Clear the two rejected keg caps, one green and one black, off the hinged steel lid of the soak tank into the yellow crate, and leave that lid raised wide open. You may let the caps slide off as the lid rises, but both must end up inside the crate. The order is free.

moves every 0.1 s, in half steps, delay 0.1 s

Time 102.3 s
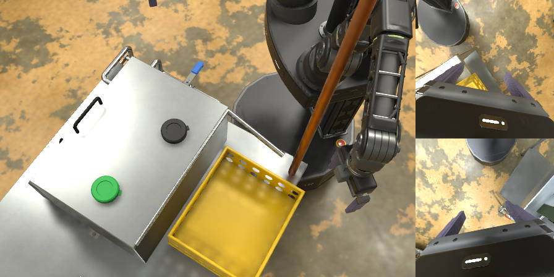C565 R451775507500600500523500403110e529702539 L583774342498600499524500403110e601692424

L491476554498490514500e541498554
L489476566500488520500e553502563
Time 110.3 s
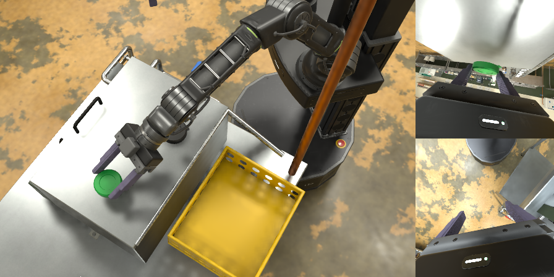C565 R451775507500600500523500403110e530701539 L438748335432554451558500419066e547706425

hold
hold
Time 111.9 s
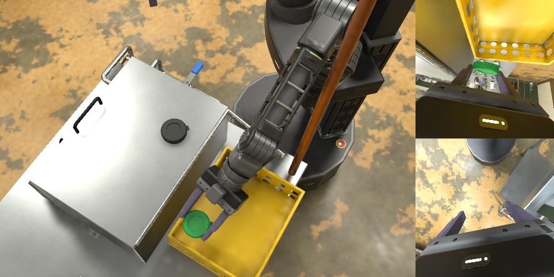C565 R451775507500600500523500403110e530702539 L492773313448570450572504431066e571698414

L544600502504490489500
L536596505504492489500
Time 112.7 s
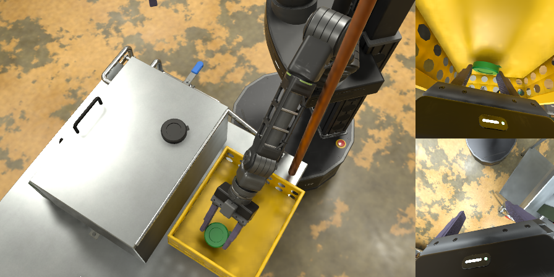C565 R451775507500600500523500403110e530701539 L501802314459576449578500437073e566702408

hold
hold
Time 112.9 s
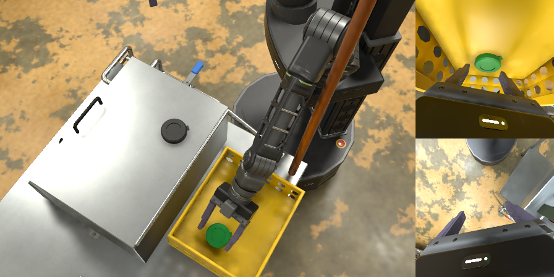C565 R451775507500600500523500403110e530701539 L502802314459576449578500437082e566702408

hold
hold
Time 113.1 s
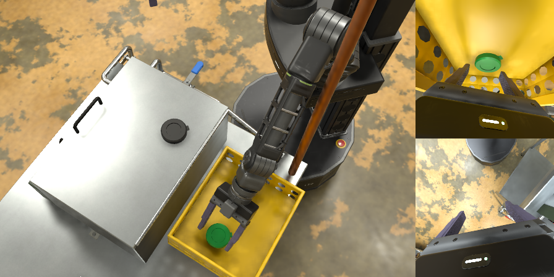C565 R451775507500600500523500403110e530702539 L501802314459576449578500437082e566702408

hold
hold
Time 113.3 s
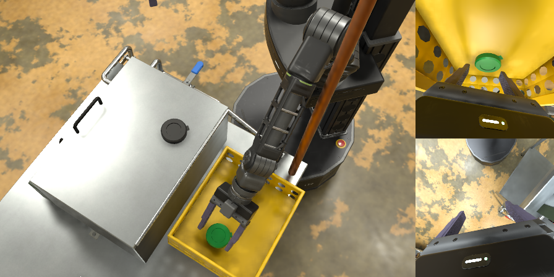C565 R451775507500600500523500403110e530702539 L501802314459576449578500437082e566702408

hold
hold
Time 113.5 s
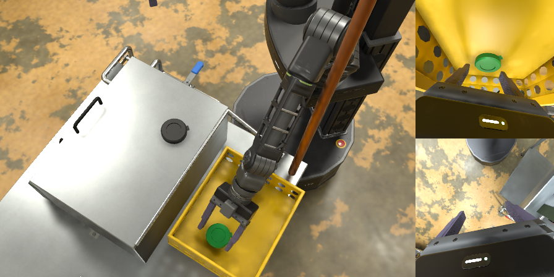C565 R451775507500600500523500403110e530702539 L502802314459576449578500437082e566702408

L508468514502502499500e498490527
L515436524502506496500
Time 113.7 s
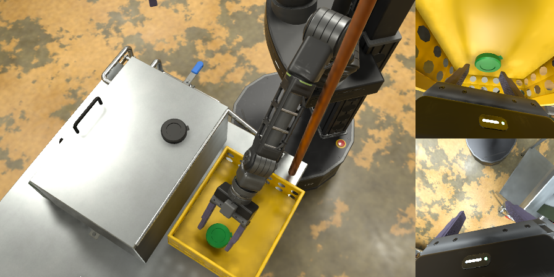C565 R451775507500600500523500403110e530702539 L502800315459576450578500437082e567701410

L514414535504508495500
L511406542505508496500
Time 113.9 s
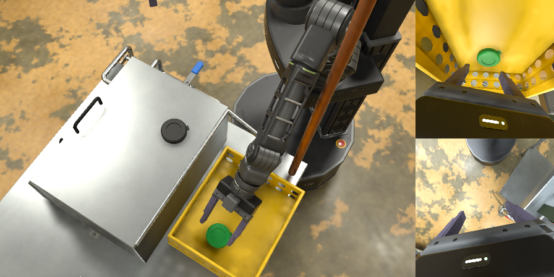C565 R451775507500600500523500403110e530702539 L503793317459577451576499435082e568699413

L503402550506510498500
L497406555506512498503
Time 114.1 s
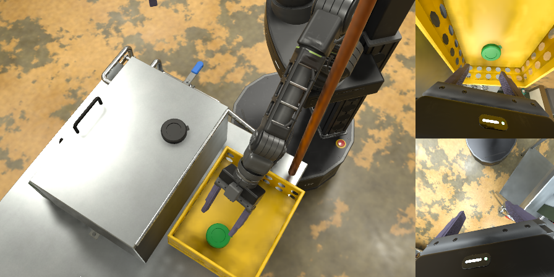C565 R451775507500600500523500403110e530702539 L504783322458578454574500432082e571696419

L490408560504512499500e511486562
L488410564504512499506
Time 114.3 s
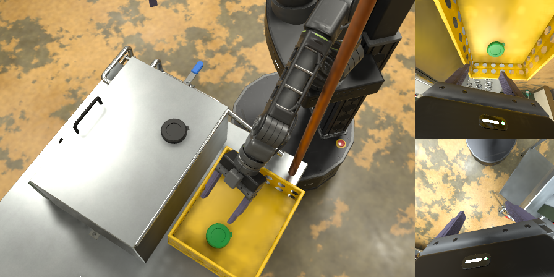C565 R451775507500600500523500403110e529702539 L503770330456579458570501428082e575693429

L483414570503512500500
L478422574503512500503
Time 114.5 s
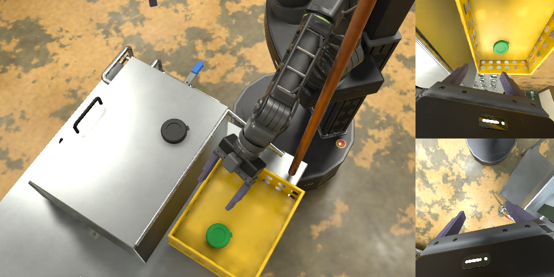C565 R451775507500600500523500403110e529702539 L501761337454580461566502425088e575692436

L467438582502514499500
L459456588500514500500
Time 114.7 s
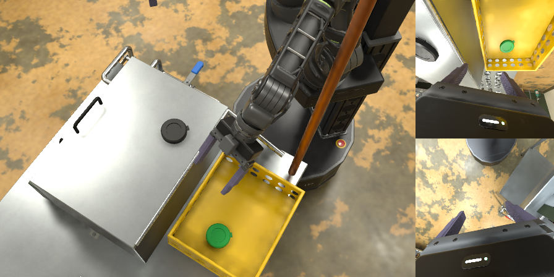C565 R451775507500600500523500403110e529702539 L498754346452580464562502422091e576692442

L453468593500512500500
L450476593499512498500
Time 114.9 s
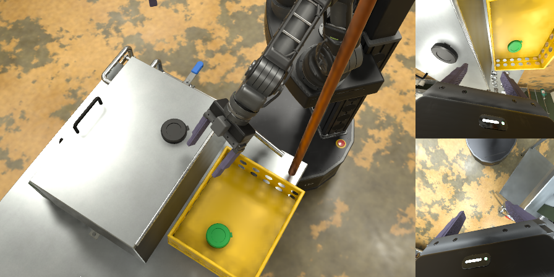C565 R451775507500600500523500403110e529702539 L492751356450580466559502419091e576692448

L449480588499512498500
L454484582499512498500
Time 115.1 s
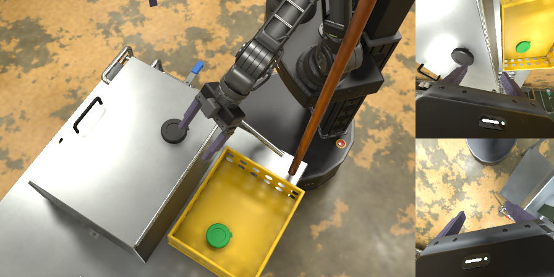C565 R451775507500600500523500403110e529702539 L486748366450580467555501417091e576693453

L465488564499510498500
L478490544500506500500
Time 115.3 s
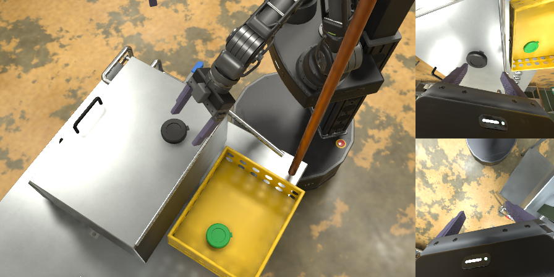C565 R451775507500600500523500403110e529702539 L482747374449580469552500415091e575694456

L490494523
hold
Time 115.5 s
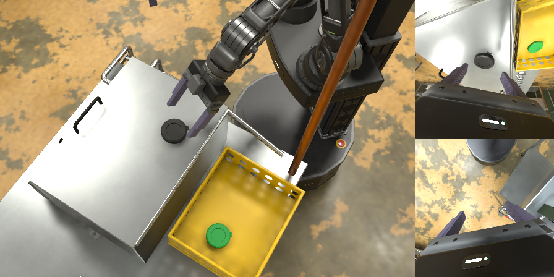C565 R451775507500600500523500403110e530702539 L481747377449580469551500414091e575694457

hold
hold
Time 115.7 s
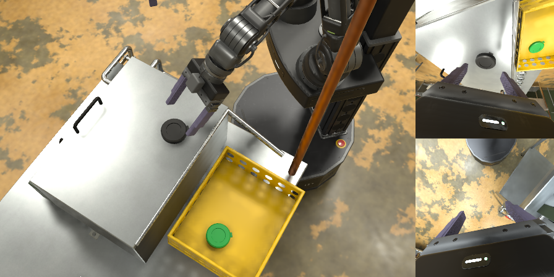C565 R451775507500600500523500403110e530702539 L480747377449580469551500414091e575694457

hold
hold
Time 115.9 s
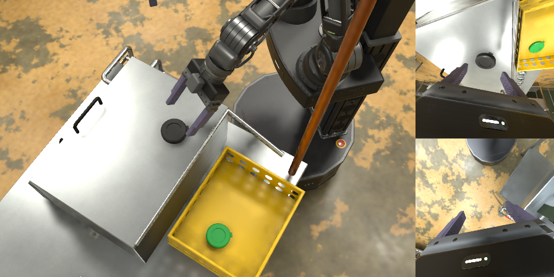C565 R451775507500600500523500403110e530702539 L480747377448580469551500414091e575694457

hold
L503500498
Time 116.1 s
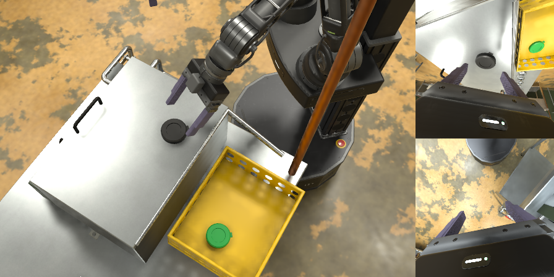C565 R451775507500600500523500403110e530702539 L480747377448580469551500414091e575694457

hold
L503498500
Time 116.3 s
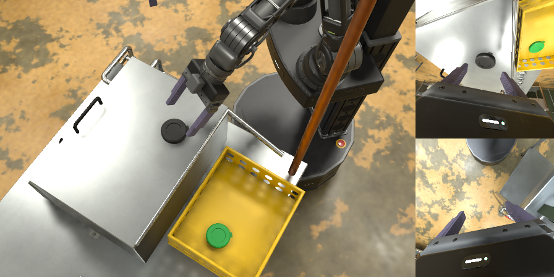C565 R451775507500600500523500403110e530702539 L480747376448580469551500414091e575694457

hold
L500500500498500501493
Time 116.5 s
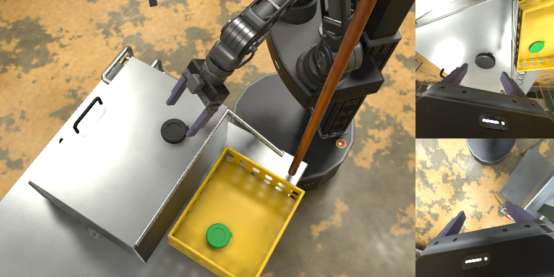C565 R451775507500600500523500403110e530702539 L480747376448580470551500414091e575694457

L491516494497500502500
L482532489498500504500
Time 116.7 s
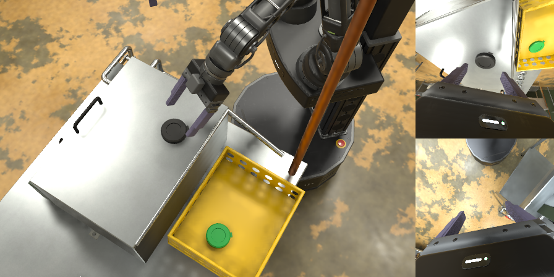C565 R451775507500600500523500403110e530702539 L479748376448579469551500414091e575694457

L479538486498500507500
L480538487496500508489
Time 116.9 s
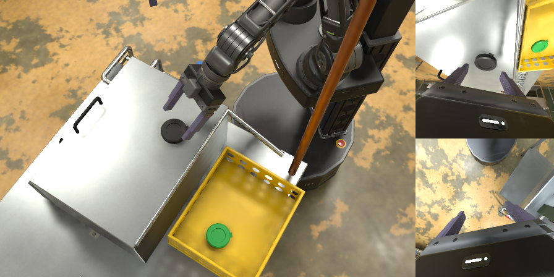C565 R451775507500600500523500403110e530702539 L477752375447579468551500414084e574694456

L487530492
L494522495498500504500
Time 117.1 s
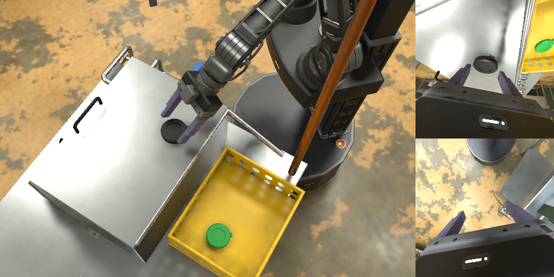C565 R451775507500600500523500403110e530702539 L475757373445577467551500414076e573694454

L499512498
hold
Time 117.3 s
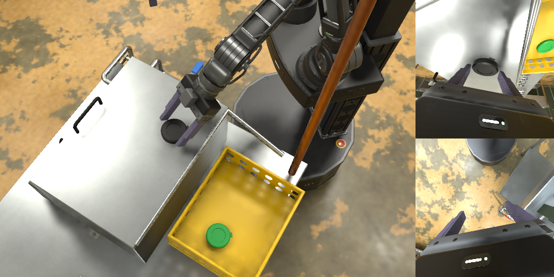C565 R451775507500600500523500403110e530702539 L474758373444576467551500414076e573694453

hold
L502498499498500501476
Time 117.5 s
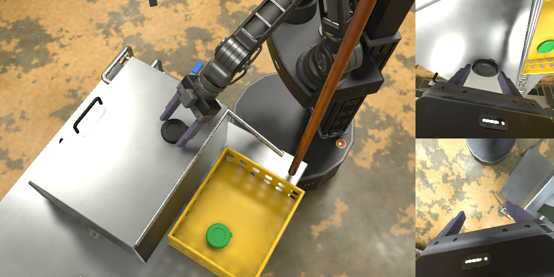C565 R451775507500600500523500403110e530702539 L474758373444576467551500414076e573694453

L502498499
hold
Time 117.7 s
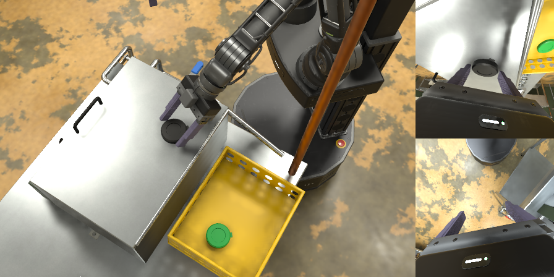C565 R451775507500600500523500403110e530702539 L474758373444575466551500414076e573694453

hold
hold
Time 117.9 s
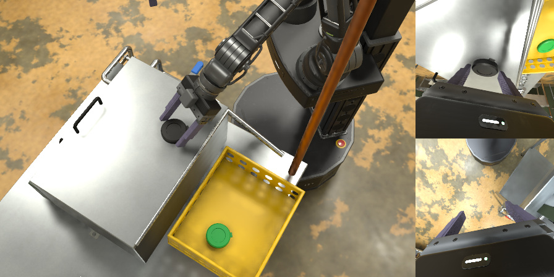C565 R451775507500600500523500403110e530702539 L474758373444575466551500414076e573694453

hold
hold
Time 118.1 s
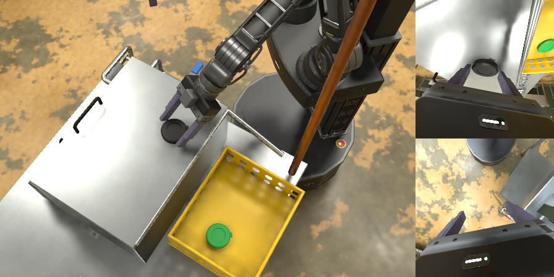C565 R451775507500600500523500403110e530702539 L474758373444575466551500414075e573694453

hold
hold
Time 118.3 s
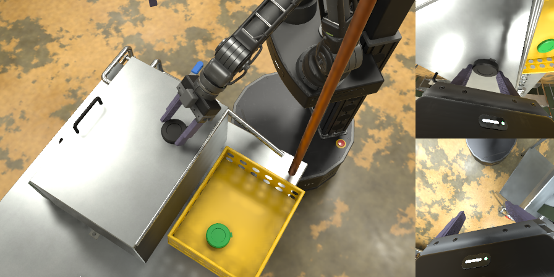C565 R451775507500600500523500403110e530702539 L474758373444575466551500414067e573694453

hold
L503496500
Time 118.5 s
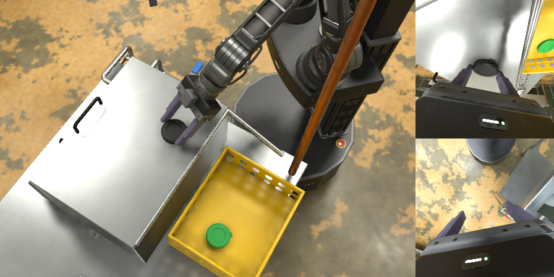C565 R451775507500600500523500403110e530702539 L474758373444575466551500414066e573694453

L506480501
L510462500
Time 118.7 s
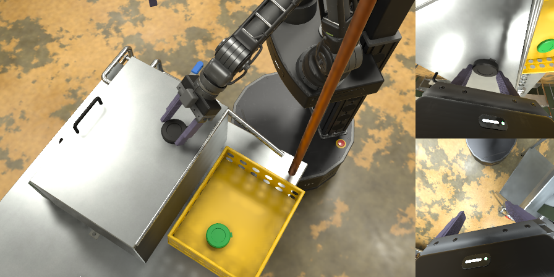C565 R451775507500600500523500403110e530702539 L474757373444575466551500414066e574694454

L519452498
L523452498
